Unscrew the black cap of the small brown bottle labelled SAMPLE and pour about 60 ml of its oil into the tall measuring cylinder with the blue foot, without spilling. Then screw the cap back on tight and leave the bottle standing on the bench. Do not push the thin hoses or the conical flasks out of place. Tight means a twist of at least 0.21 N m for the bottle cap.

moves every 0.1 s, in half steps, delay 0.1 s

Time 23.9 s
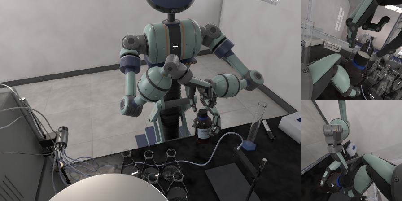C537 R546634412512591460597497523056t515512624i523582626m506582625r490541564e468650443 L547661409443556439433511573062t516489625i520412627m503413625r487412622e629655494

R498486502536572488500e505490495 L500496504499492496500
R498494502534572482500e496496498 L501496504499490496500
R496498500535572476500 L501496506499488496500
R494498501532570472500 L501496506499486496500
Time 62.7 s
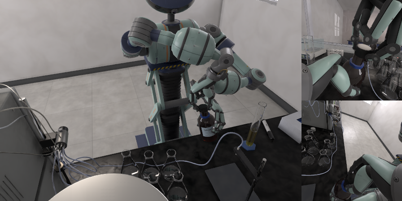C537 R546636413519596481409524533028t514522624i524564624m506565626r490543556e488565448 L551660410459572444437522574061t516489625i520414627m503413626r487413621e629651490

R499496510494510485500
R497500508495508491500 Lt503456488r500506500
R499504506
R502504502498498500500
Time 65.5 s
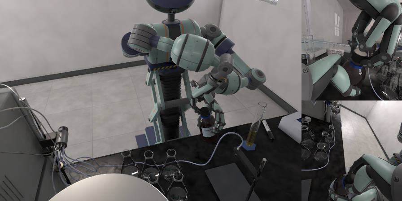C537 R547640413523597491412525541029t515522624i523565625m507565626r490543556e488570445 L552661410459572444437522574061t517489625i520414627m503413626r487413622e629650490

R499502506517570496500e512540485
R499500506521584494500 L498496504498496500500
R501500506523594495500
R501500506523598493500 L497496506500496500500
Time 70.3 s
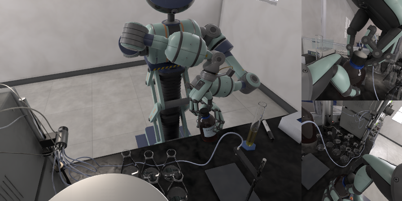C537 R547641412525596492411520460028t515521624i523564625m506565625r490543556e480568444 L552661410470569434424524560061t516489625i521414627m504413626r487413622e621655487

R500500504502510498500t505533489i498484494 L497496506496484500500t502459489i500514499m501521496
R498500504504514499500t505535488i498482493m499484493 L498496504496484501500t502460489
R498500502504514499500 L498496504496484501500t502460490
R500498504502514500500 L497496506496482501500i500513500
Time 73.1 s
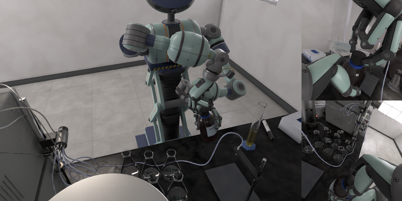C537 R547639412524597492404522482033t512518624i523564624m505567626r490543556e482569444 L552660410496562422407526525061t518490625i520414626m504414626r487413622e603662482

R473444509492474501500t503495500i500512501m500510500r500499505 L498496502
R467452508492470501500t502494501i500513501m501511500r500499506 L494496499501500504500
R463466508492466503500m501507499r500499506 L488498497503500510500
R459474505492464503500i500505500r500499505e453490504 L479504487506500521500
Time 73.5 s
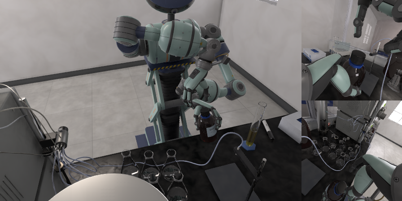C537 R540628413525596491410520460051t514513624i523578626m506579626r490541561e474562446 L551661409494562422406523525061t519489624i520414626m504414626r487413622e603662482

R459476503492466503500e451492504 L472512480509500527500t499461491i500513500m501520496r501504500
R459476503492466503500t500501500e449498502 L472528480507502525500
R459474505492466503500r500500501 L476538485506502519500
R459474505492466503500 L485536492
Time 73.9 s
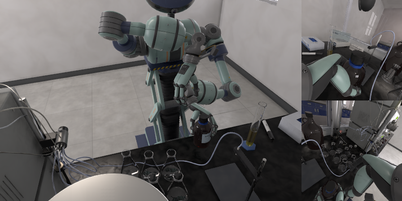C537 R531623413525597492424514436054t515512625i523581626m506581625r490541565e460558449 L545666404482565426404504527061t518490625i520414626m504413626r487413622e598665483

R459476505492466503500 L492528499502500502500
R459476505492466503500 L496518501
R459476505492466503500 L496508501
R459476505492466503500
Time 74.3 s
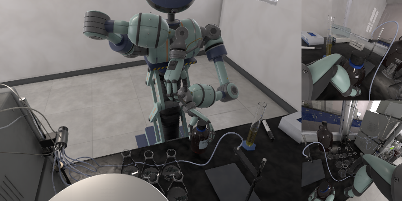C537 R522618414524597492444507418054t515512625i523581626m506581625r490541566e445558452 L544672403480565427404501527061t518490625i520414626m504413626r487413622e596668485

R461474503494466501500
R461476503494468501500e444522513 L501496504t499461490i501513500
R465478506494470503500e452520514
R475484505494478501500e469518506
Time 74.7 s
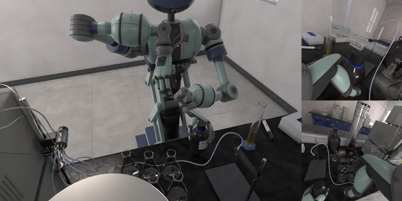C537 R515613414525597493464502407054t515512625i523581626m506581625r490541566e429561457 L544673403480565427404501527061t518490625i520414626m504413626r487413622e595668486

R485490504496488500500e484516498
R494494503498494502500
hold
hold
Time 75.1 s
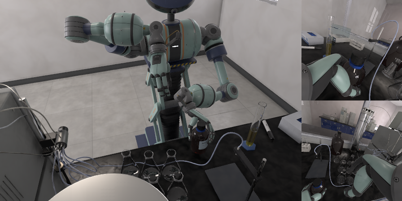C537 R511611414524597492475499403054t515512625i523581626m506581625r490541566e423563460 L544673403480565427404501527061t517490625i521414626m504413626r487413622e596668486

hold
L498496504
L498500504
L500504504
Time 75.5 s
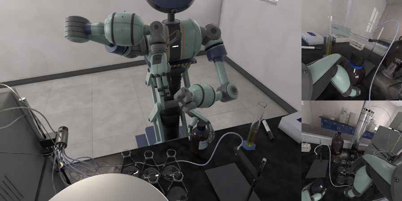C537 R511611414524597492475499403054t515512625i523581626m506581625r490541566e423563460 L544673403480565427404501527061t517490625i521414626m504413626r487413622e595668486

R500498504 L501506504e504498499
L500506504e504496499
L498506504e500498498
L498506504
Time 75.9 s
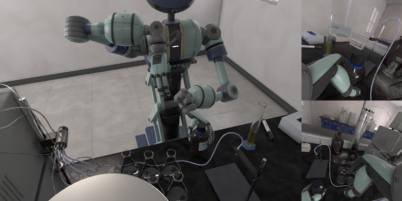C537 R511611414524597492475499403054t515512625i523581626m506581625r490541566e423563460 L544675403480565427404501527061t517490625i521414626m504413626r487413622e596668486

L500506504
L500504504
L500506504
L500506504
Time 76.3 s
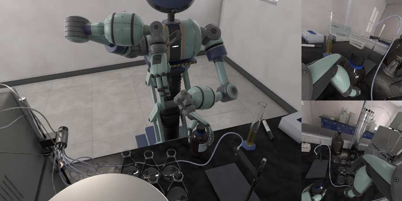C537 R511611414524597492475499403054t515512625i523581626m506581625r490541566e423563460 L544677403480565427404501527061t517490625i521414626m504413626r487413622e596669487

L500506504
L500496504
L500494504500500500500
hold
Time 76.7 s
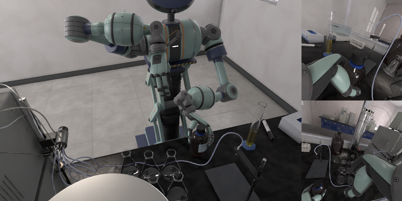C537 R511611414524597492475499403054t515512625i523581626m506581625r490541566e423563460 L544678403480565427404501527061t518490625i521414626m504413626r488413622e596669487

hold
hold
L500496504
L500498502t499465493i499512500m501517497r500503500
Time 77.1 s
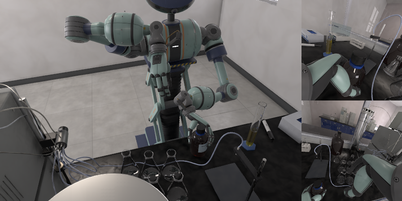C537 R511611414524597492475499403054t515512625i523581626m506581625r490541566e423563460 L544678403480565427404501527061t517490625i521414626m504413626r487413622e596670487

L500496504t499484498i500505500m500508499r500502500
L501494506t500501500i501500500m500500501r500499500
L501494506i500499500m500499500
L501494508i500499500r500499500
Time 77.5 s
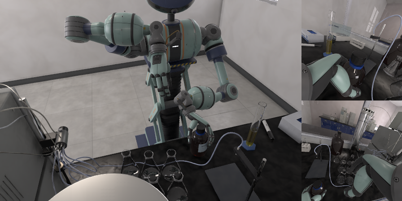C537 R511611414524597492475499403054t515512625i523581626m506581625r490541566e423563460 L544678403480565427404501527064t517492625i521413626m504412626r487412622e596670487

L501494508t500499500i500499500m500499499r500499500
L501494508t500501500i500498500m500498500r500498500
L501492512t500505500i500493501m500495500r500494500
L502488516t499510499i500488499m500492500r500491500
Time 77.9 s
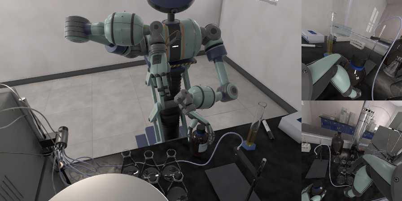C537 R511611414524597492475499403054t515512625i523581626m506581625r490541566e423563460 L544676404480565427404501527068t517493625i521410627m504410626r487411622e596670487

L507476527t499512499i500488497m500491499r500489500
L511462540t499511500i500491497m500490499r500489500
L512452548t499509500m500490500r500492500e517492496
L510444550t499507499i500494498r500495499
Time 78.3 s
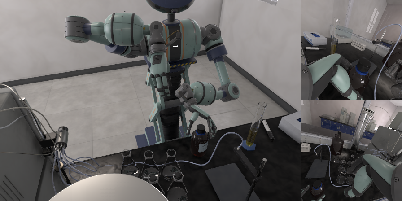C537 R511611414524597492475499403054t515512625i523581626m506581625r490541566e423563460 L546670411480565427404501527094t516507624i521399626m503398625r487397622e598670488

L508440547e475528523
L509440545e429564554
R498500504 L509444543e412564558
L511446540e414546546
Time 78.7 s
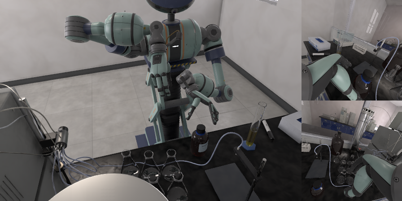C537 R511611414524597492475499403054t515512625i523581626m506581625r490541566e423563460 L548657421479565427404500528096t515512623i521396625m503393626r487394621e593676493

L510458531e432526530
L506472521e456512517
L503484510e477504507
hold
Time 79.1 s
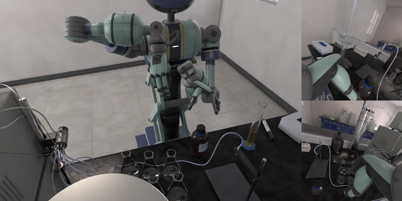C537 R511611414524597492475499403054t515512625i523581626m506581625r490541566e423563460 L550649427480565427404501527096t515513623i521396625m503393626r487393621e577683501

hold
hold
hold
hold
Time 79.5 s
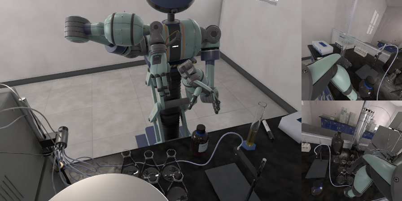C537 R511611414524597492475499403054t515512625i523581626m506581625r490541566e423563460 L550649427480565427404501527096t515513623i521396625m503393626r487393621e576683501

hold
hold
hold
hold
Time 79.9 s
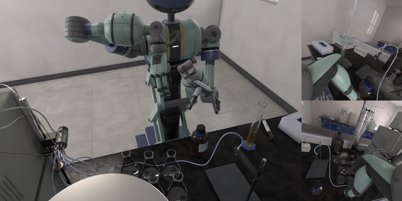C537 R511611414524597492475499403054t515512625i523581626m506581625r490541566e423563460 L550649427480565427404501527096t515513623i521396625m503393626r487393621e576683501

hold
hold
hold
hold
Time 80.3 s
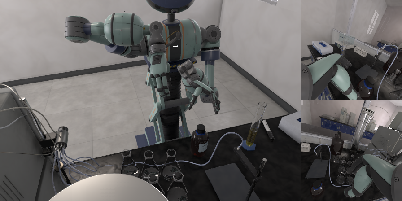C537 R511611414524597492475499403054t515512625i523581626m506581625r490541566e423563460 L550649427480565427404501527096t515513623i521396625m503393626r487393621e576683501

hold
hold
hold
hold
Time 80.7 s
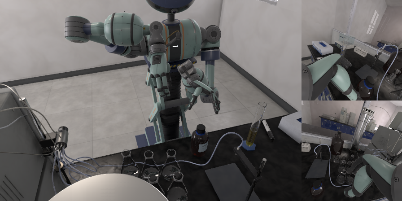C537 R511611414524597492475499403054t515512625i523581626m506581625r490541566e423563460 L550649427480565427404501527096t515513623i521396625m503393626r487393621e576683501

done
